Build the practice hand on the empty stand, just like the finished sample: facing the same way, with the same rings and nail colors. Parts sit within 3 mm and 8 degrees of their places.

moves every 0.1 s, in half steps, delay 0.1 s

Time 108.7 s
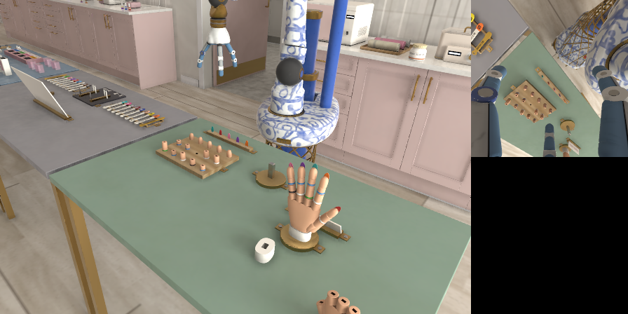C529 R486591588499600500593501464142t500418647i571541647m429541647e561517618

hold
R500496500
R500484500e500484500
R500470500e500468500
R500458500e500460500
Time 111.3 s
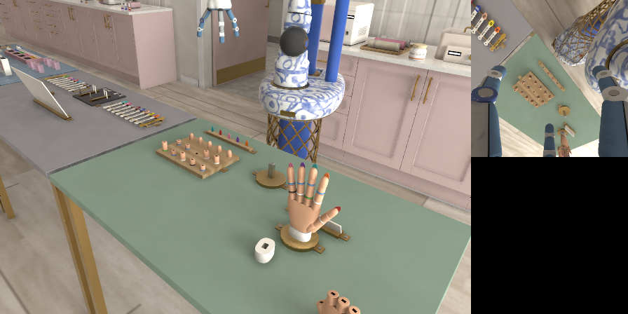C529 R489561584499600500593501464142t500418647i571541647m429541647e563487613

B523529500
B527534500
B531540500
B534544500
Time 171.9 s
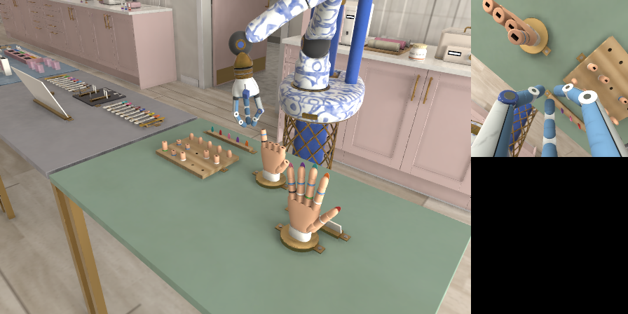C529 R512622522512599491411514543012t500485645i512507645m488507645e570513533

R463546590506482510500t500508496i490494494m510494494
R466546588506482510500t500500501i501501501m499501501
R466548588505480508500t500500501i499499500m501500500
R467548583505482508500t500503499i494497498m505497498e446520504
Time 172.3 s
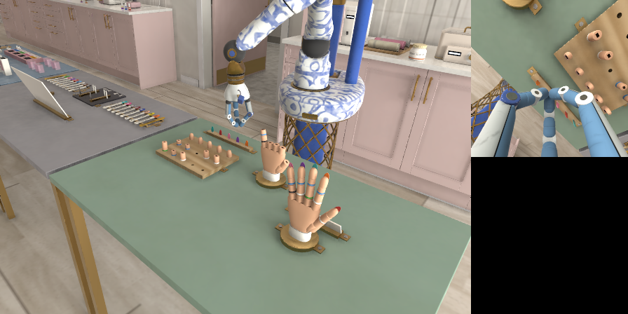C529 R504632541506600495405507530006t500487645i509505645m491505644e559515534

R472544572505484508500t500498501i504502502m496502502e452520502
R480536555503488508500e458516505
R488528534502492503500i506504503
R492520517501496502500t500498501
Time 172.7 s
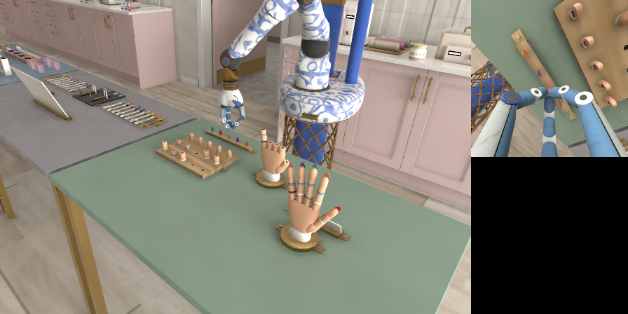C529 R498641554501600498402502521011t500486646i512506646m488507646e549519535

R497510507
hold
hold
hold
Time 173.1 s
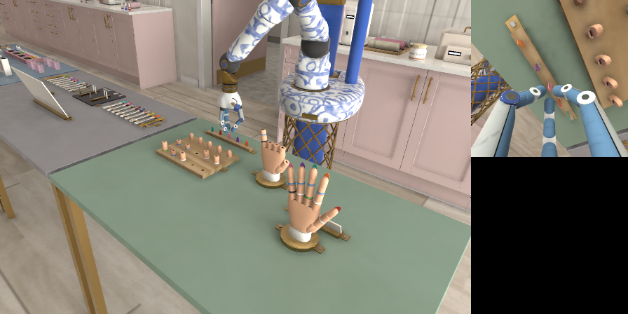C529 R498642554501600498402501521013t500485646i513507647m487507646e548520535

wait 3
R500504500
R498512501501500502500
R498520501
R501524502
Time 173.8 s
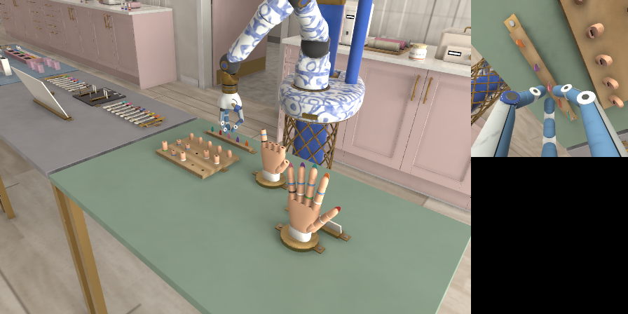C529 R498645554500600498402501521013t500485646i513507647m487507646e547522535

R501520502
R500514500
R500506500502500499500
hold
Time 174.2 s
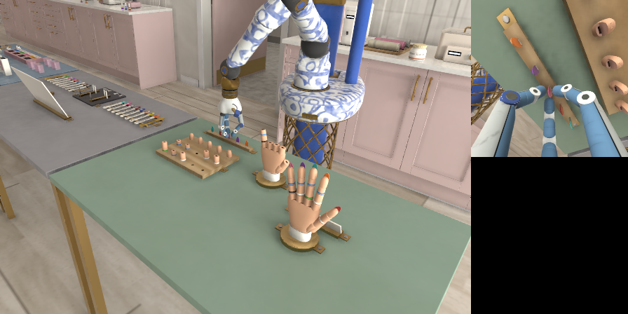C529 R498648555500600498402501521013t500485646i513507647m487507646e545524534

hold
Rt500502500i498499500m502499500
Rt500505500i496498500m504498500
Ri495498500
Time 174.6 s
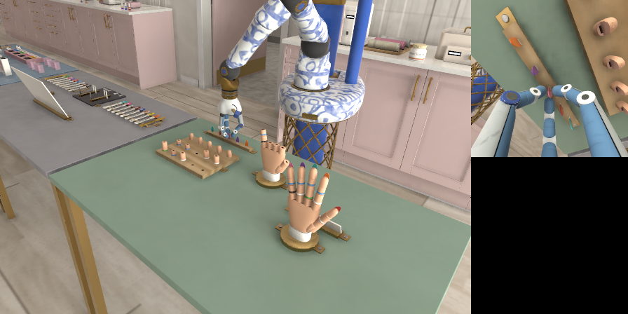C529 R498648555501600499402501521008t500488646i511506647m489506646e545524534

Rt500505500i495497500m504498500
Rt500505500i495497500m504498500
Rt500505500i495497500m504498500
Rt500502498i496497497m503498498
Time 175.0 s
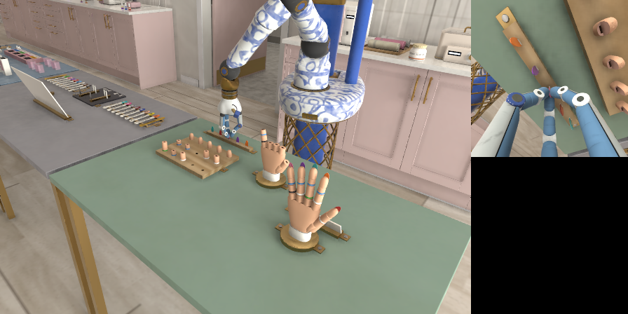C529 R498648555501600499402501521002t500492647i508505648m492505647e545524534

Rt500507496i490494493m509495494
Rt500511492i484491488m515492489
Rt500512493m515492490
hold
Ri484490489
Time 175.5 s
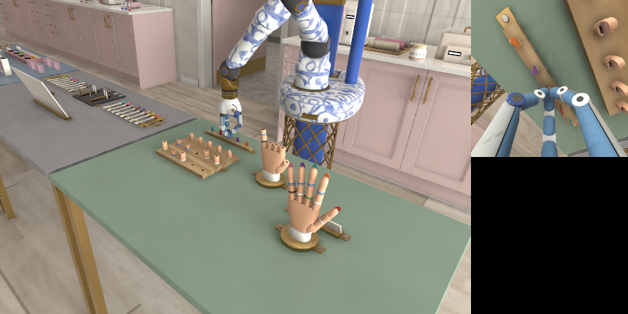C529 R498648555501600499402501521000t500493646i507504646m493503645e545524534

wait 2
R500492500
R499484498
R499478491
R502474480
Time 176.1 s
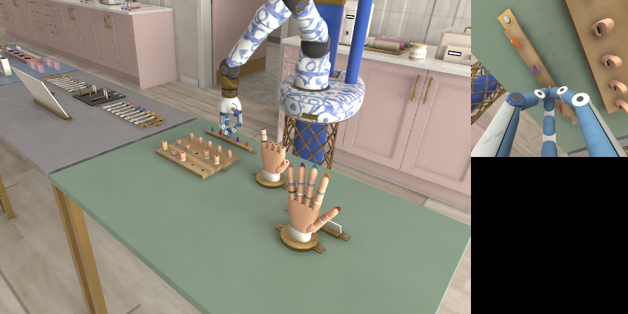C529 R498646554501600499402501521000t500493646i507504646m493503645e547522534

R502474463
R503476441
R504480424e546506475
R504482412e547512473
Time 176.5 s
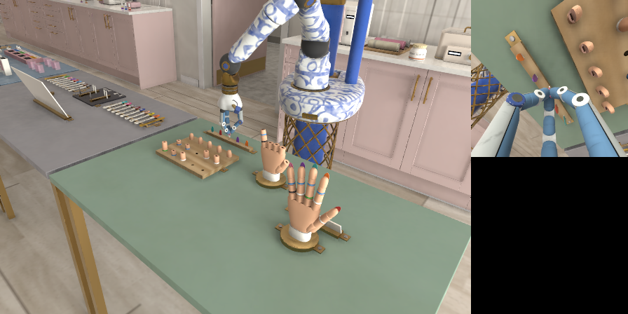C529 R499640545501600499402501521000t500493646i507504646m493503645e555521531

R504484410e542514476
R504488417500502500500m515494491e534516479
R504494431e524516482
R503502446
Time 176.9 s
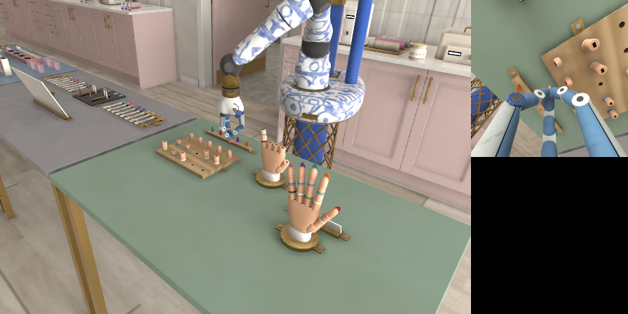C529 R500637526501600500402501522000t500493646i507504646m493503645e563525526

R502508466m512493492
R499510484
R500506496t500499502i500500501m499501502
Rt500502502i498499501m502499502
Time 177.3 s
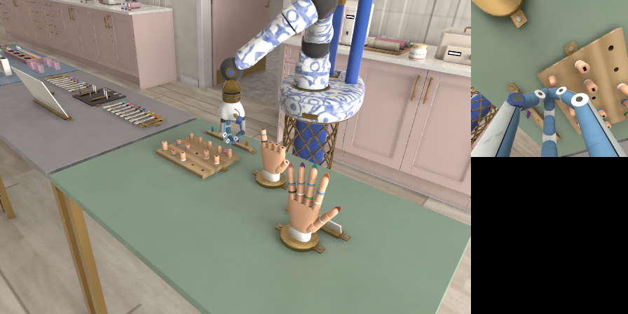C529 R500639520501600500402501522000t500493646i506503646m494503645e564527524

hold
Rt500505497i493496496m505497497
R500500500t500507496i491495495m508496495
Rt500506497i493496496m506496496
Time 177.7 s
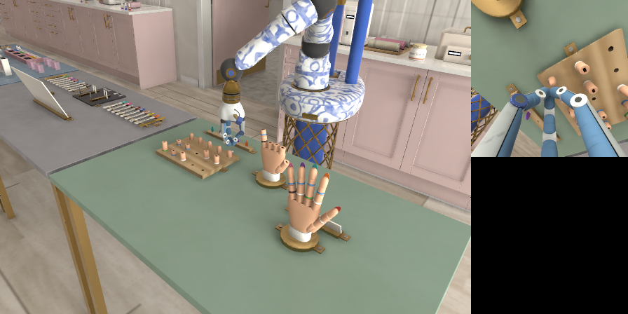C529 R500639520501600500402501522000t500493647i506504648m493504647e563527525

R499498503t500505498m506497497
R496496509t500499499i500499498m500500499
R492494521t500491499i507504499m493504499
R488492536t500488499i511506499m490506499
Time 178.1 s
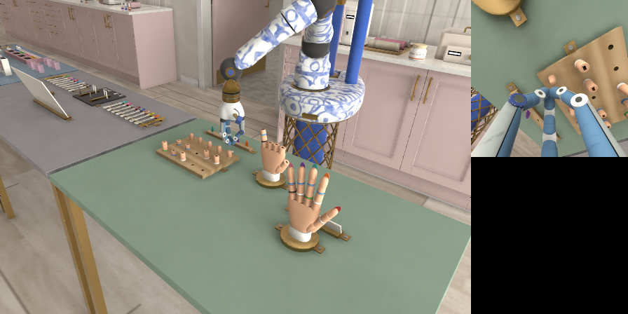C529 R499638522501600500402501521002t500491647i508504647m492504646e563526525

R485488547
R484486550t500494500
R486488545
R489492531
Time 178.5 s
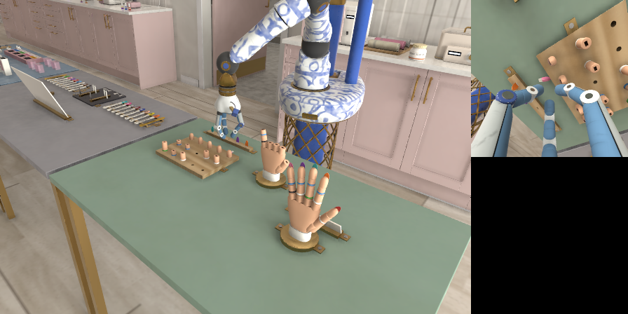C529 R496635532501600499402501522023t500480646i517510647m484510646e558522529

R493494519
R496498509
R499500503
hold
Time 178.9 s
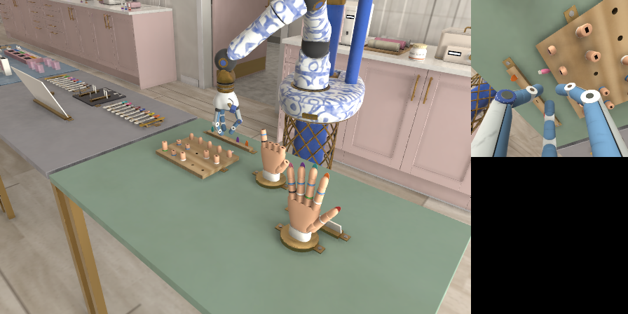C529 R495635535501600499402501522024t500480646i517510647m483510646e557522530

hold
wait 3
R500490500
R499482498
R498480489500506500500
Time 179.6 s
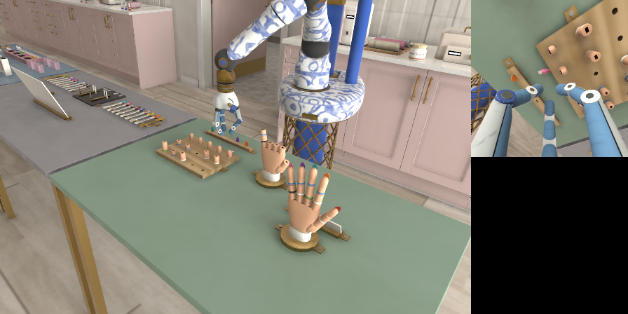C529 R495633535501600500402501522024t500480646i517510647m483510646e558521530

R494484475500514500500t500499500i501501500m499501500
R488494455500524500500e510526479
R484504437500532500500e507542470
R479516419500542500500e502552466
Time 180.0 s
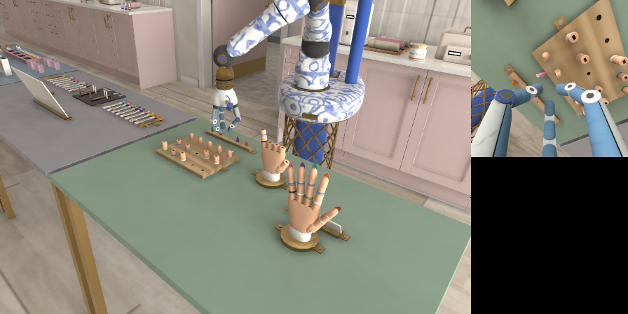C529 R493631527501600500406501535025t500479646i518511647m483510646e560526526

R477524412498546501500e496558467
R479528423498540501500e493556474
R486526440497532499500e491546482
R489524464497520499500
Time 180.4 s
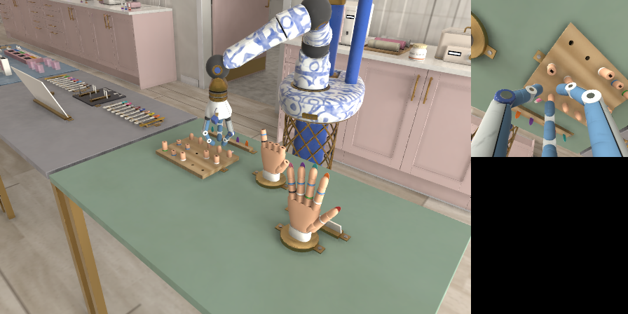C529 R489636510501600500421501562026t500479646i518511647m482511646e559538520

R495520484498510501500
R498510494
hold
hold
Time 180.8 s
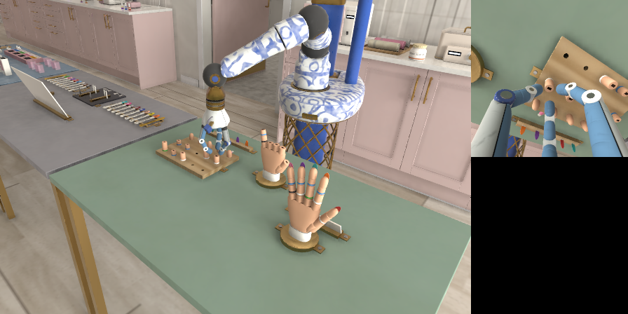C529 R488639507501600500426501567026t500479646i518511647m482511646e558540519

hold
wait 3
R501506502
R501514502
R500522500
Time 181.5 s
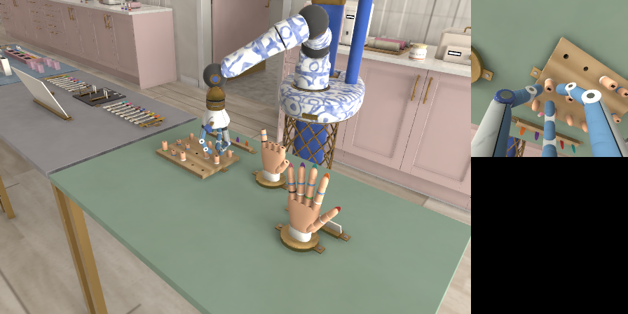C529 R488640507501600499426501567026t500479646i518511647m482511646e558541519

R498528501
R498526501
R501518502
hold
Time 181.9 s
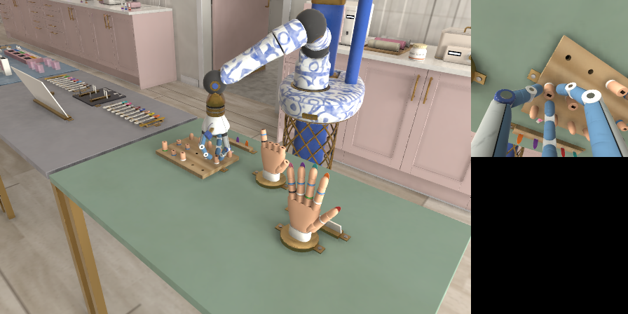C529 R488646507501600499426501567026t500479646i518511647m482511646e556544519

hold
hold
R500500500t500505500i496497500m503498500
hold
Rt500505500i496497500m503498500
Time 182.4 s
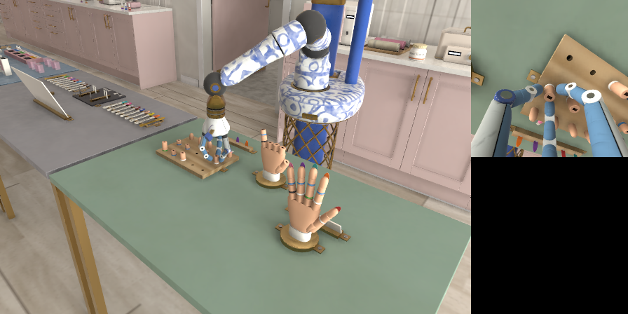C529 R488646507501600499426501567022t500481646i517510647m483510646e557544519

Rt500505500i495497500m504498500
Rt500505500i495497500m504498500
Rt500499500i500500499m501499500
Rt500506497i492495495m507496496
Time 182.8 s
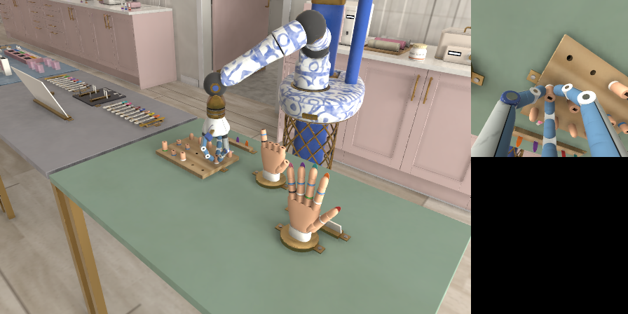C529 R488646507501600499426501567016t500485647i514508648m486509647e557544519

Rt500512493i484491490m514491491
Rt500515492i482490489m517490489
Rt500511495i486492492m513493493
hold
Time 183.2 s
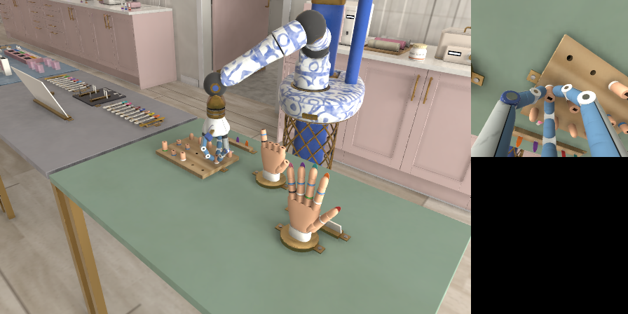C529 R488646507501600499426501567013t500486646i513508646m487507646e557544519

hold
R500490500
R500478500
R505462497
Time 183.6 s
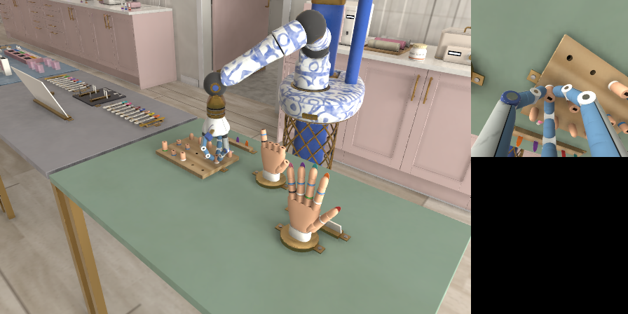C529 R488644507501600499426501567013t500486646i513508646m487507646e557542519

R515448493
R529432486499500498500e538458507
R543422482e549452509
R554418477498500497500t500512494i485490491m516493491e555448515
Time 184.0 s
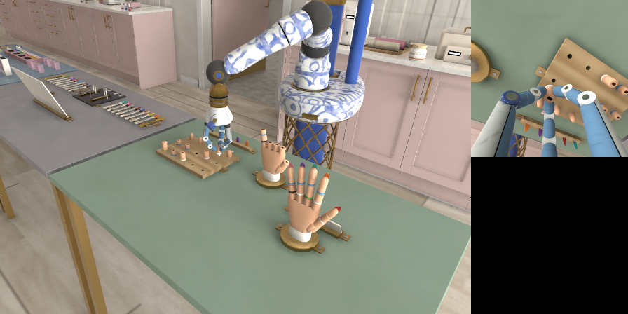C529 R494630504501600499426502567013t500486646i513508646m487507646e565533521

R560420476498500497500t500514493i483489490m518492490e557450518
R561422473498500497500t500515492i482488488m519490488e556454521
R563422472498500497500e553456523
R566426473500500496500e552460526
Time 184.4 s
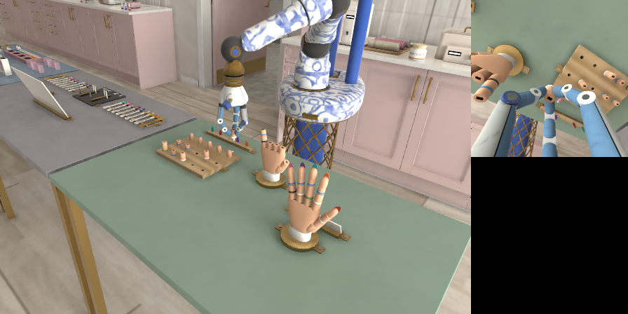C529 R508613499503600496426505567012t500486646i512507646m487508646e577522526

R569430470498500494500i482488488e549464525
R566444470
R563462472498500497500
R554488477498500497500t500513494i484491491m516491491
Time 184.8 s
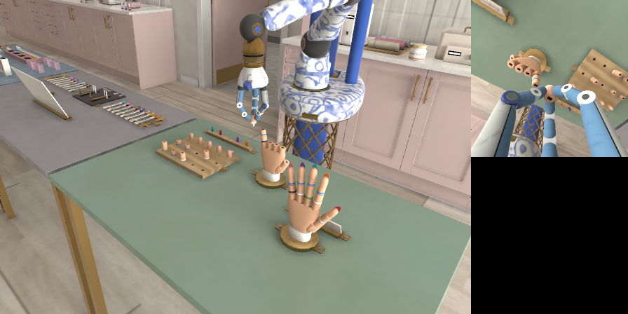C529 R520601494506600496426507567012t500486646i513506646m488508645e588516531

R543510482t500510495i487493493m513493493
R529532486
R518546491499500498500
R507540496
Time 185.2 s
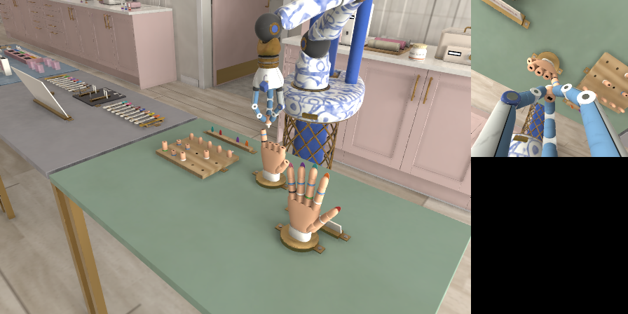C529 R529606490507600495426509567013t500486646i513507646m487508646e591517531

R503526498
R500512500
hold
hold
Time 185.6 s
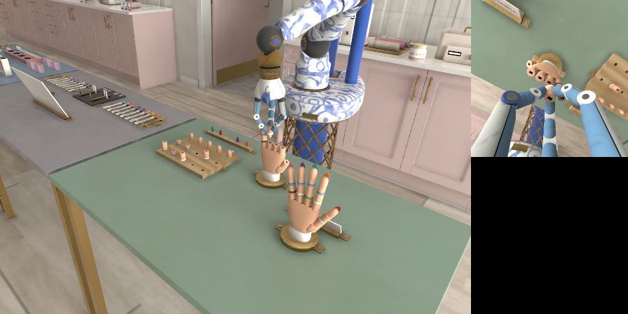C529 R530610489507600494426509567013t500486646i513507646m487508646e591518529

hold
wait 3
R503502501500496500500
R503504501497488499500e502502499
R503506501497482499500
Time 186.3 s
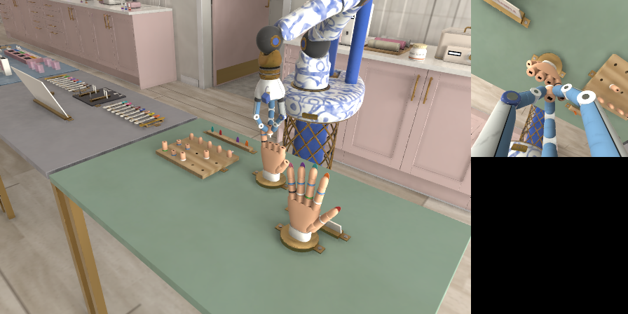C529 R530610489508600494425510565013t500486646i513507646m487508646e591518529

R503506501498480501500
R500506500498484501500i486493493m512492493
R500508500
R500510500
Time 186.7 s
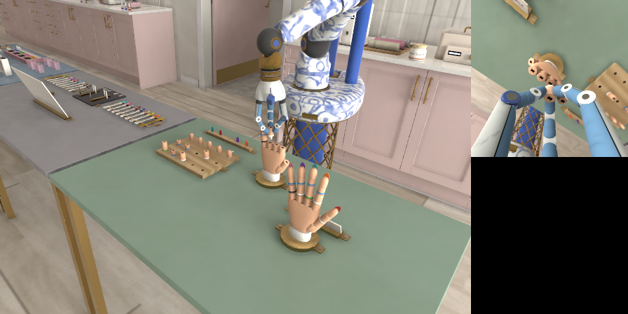C529 R530612489508599493417510555013t500486646i513507646m487508646e591518529

R502510499
R502508499
R500506500
R501504502
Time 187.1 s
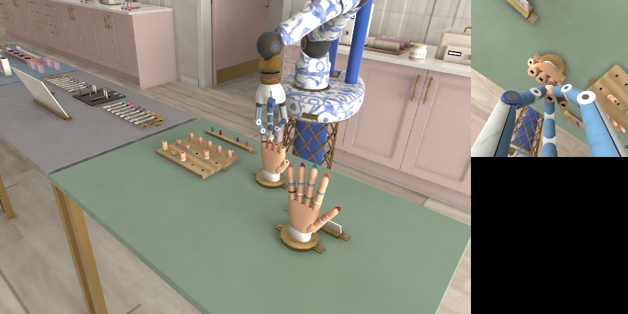C529 R531614489508599493417510555013t500486646i513507646m487507646e590519529

R501504502
R500506500
R499508498
R500500500t500513493i484491491m516491491
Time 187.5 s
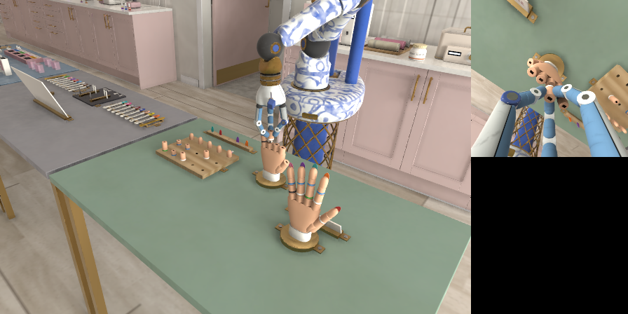C529 R531614489508599493417510555013t500486646i513507646m487507646e590519529

Rt500514493i483491490m517491490
hold
hold
hold
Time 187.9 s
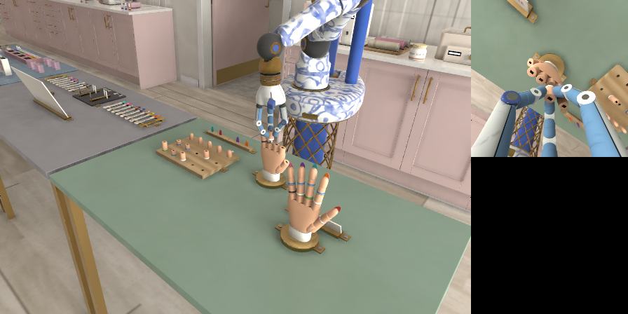C529 R531614489508599493417510555012t500487646i512507646m487508646e590519529

hold
Rt500515491i481489488m519489488
R498498501t500513493i484490490m516491490
R498496501498498501500t500511494i486492492m514492492
R499496498497496502500t500510495i487493493m513492493
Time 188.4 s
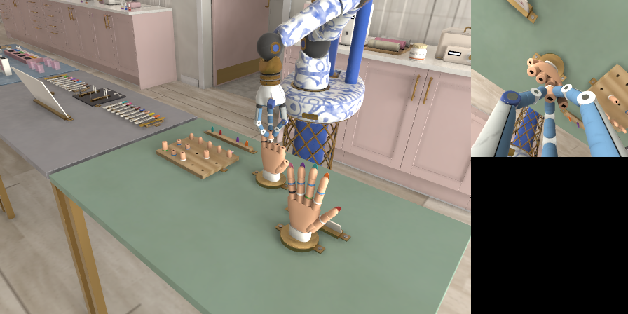C529 R531614489508599493417510554013t500487646i513507646m487508646e590518529

R499498498498494504500
R500500500499494503500
R500502500
R500504500
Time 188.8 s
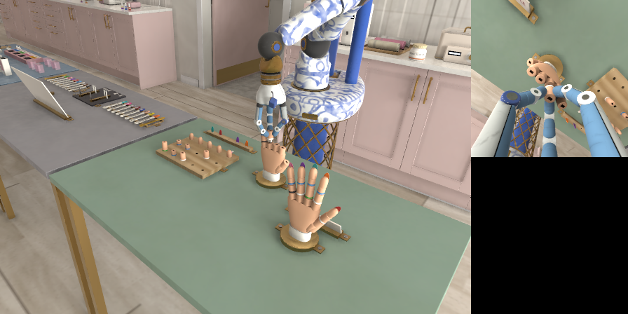C529 R531614489506599492415510551013t500487646i512508646m487508646e591518530

R500506500
R500506500
R500506500500502500500
R500506500
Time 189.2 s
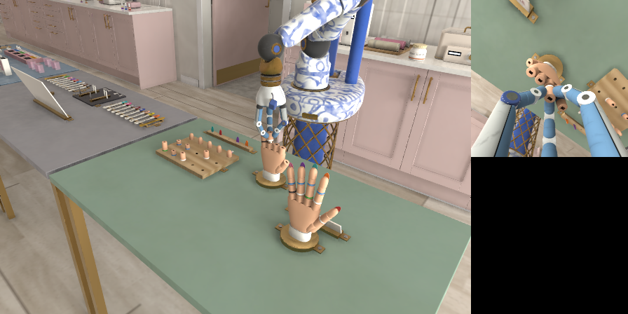C529 R531616489506599492415509552013t500487646i512508646m487507646e591519529

R500506500500502500500
R500506500i488492493m514493492
R500506500
R500504500
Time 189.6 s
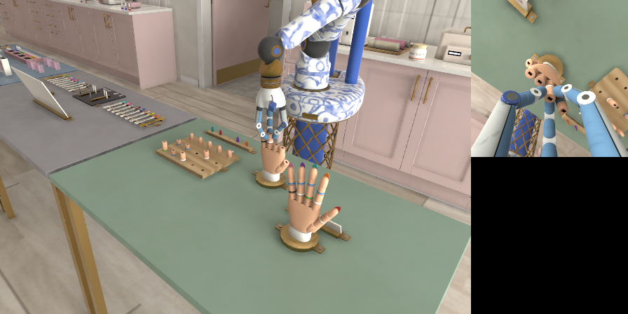C529 R531617489506599492415509553013t500487646i513507646m487508646e591519529

hold
Rt500512494i485491491m516492491
Rt500513493i483490490m517491490
Rt500511494i486492492m515492492
Rt500504498i494497497m506497497
Rt500499500i501500500m499500500
Rt500499500i501501500m499501500
Rt500498500i502501500m499501500
Rt500498500i502501500m498501500
Rt500497500i503502500m497502500
Ri502501500
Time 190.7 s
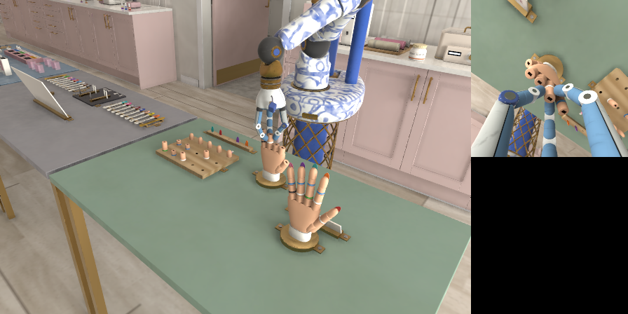C529 R531617489506599492415509553020t500483646i516509647m484509646e591519529

Rt500498500i502501500m499501500
Rt500498500i501501500
R500498500
R500492500m499500500
R498482501
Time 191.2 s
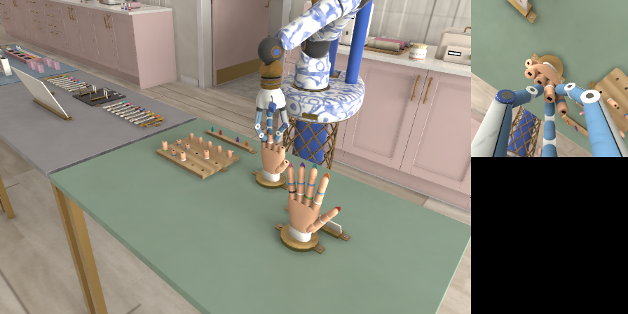C529 R531616489506599492415509553024t500480646i517510647m483510646e591519529

R496466505
R493454507
R480458510500502500500
R469472518503504501500t500499500i501500500
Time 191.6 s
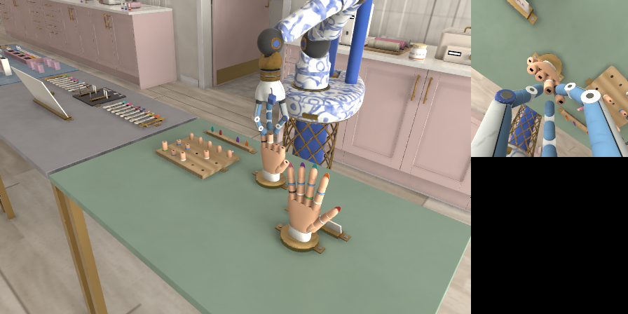C529 R529609490506599492416509553025t500480646i518510647m482510646e590515532

R448494526503506501500e476506492
R434514535503506501500e460516482
R425532538504506502500m500500501e451522479
R421542540504508502500e444530476
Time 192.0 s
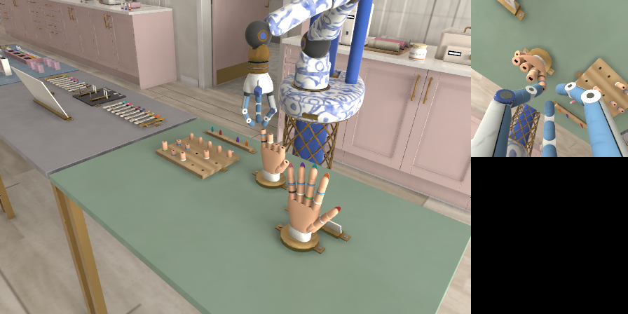C529 R517609496505600494418508556026t500479646i518510647m482510646e582518529

R421550540504508502500e440536477
R421556540502508503500e437538479
R423556539502508503500e436542481
R425556538504508502500
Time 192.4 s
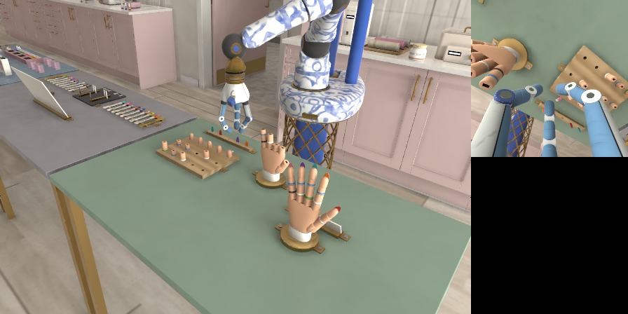C529 R500620505503600496421505562026t500479646i518510647m482510647e568527524

R427558537502508503500
R432558534502508503500
R443550529502506503500
R456542523502504503500
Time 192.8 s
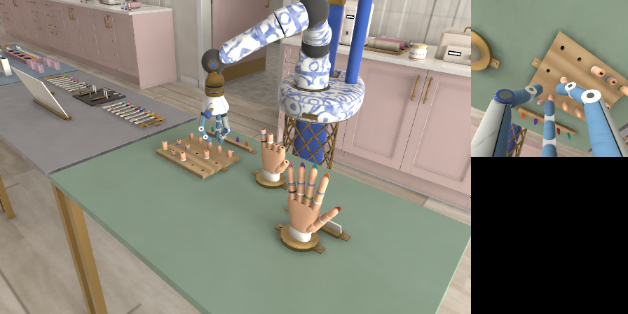C529 R484633512502600498425503566026t500479646i518510647m482510647e554536522

R474530514
R486520509
R495510503
hold
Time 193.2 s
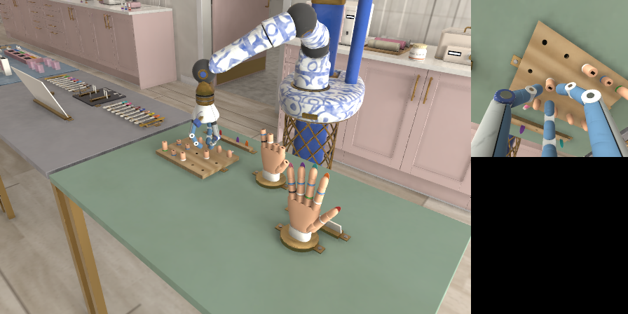C529 R478639515501600499426501567026t500479646i518510647m482510647e550540522

hold
hold
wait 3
R500506500e501510494
R500514500500502500500
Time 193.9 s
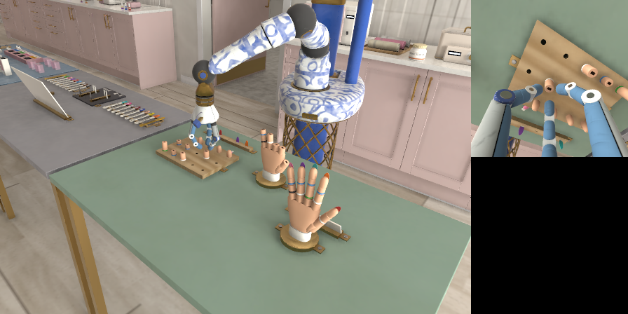C529 R478639515501600499426501567026t500479646i518510647m482510647e550541522

R500522500
R500528500
R500526500
R500516500
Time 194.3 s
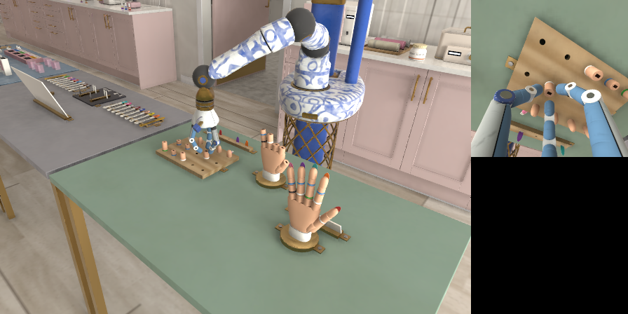C529 R478645515501600499427501568026t500479646i518510647m482510647e549544521

R500506500
hold
hold
Rt500504501i495498500m505497500
hold
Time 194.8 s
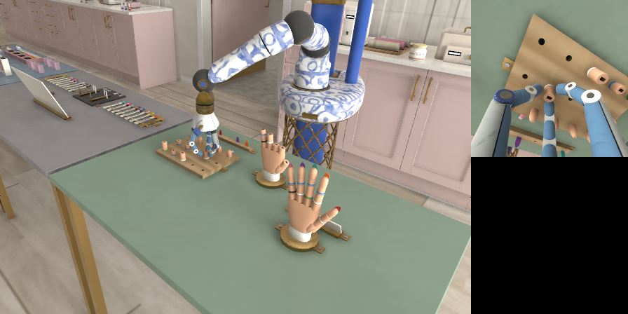C529 R478646515501600499427501568024t500480646i518510647m483510647e548544521

Rt500505500m505497500
Rt500506500i495497500m505497500
Rt500504500m503498500
Rt500506497i493495496m508495495
